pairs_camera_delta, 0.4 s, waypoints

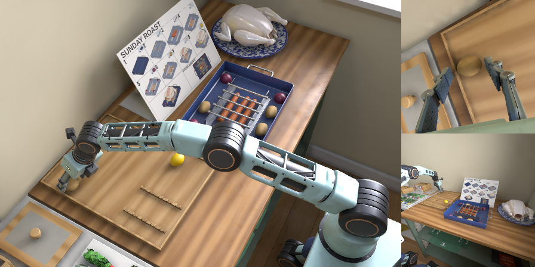R -396 144 1288, -42 48 78, 60 -50 63, 67. Base. Camera 1148, 0 -63 -78

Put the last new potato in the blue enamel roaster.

position x=-3 y=+7 z=+11 rotation rx=+0.0 ry=+0.1 rz=-0.1 | base forward=+0 left=+0 turn_left=+0.0
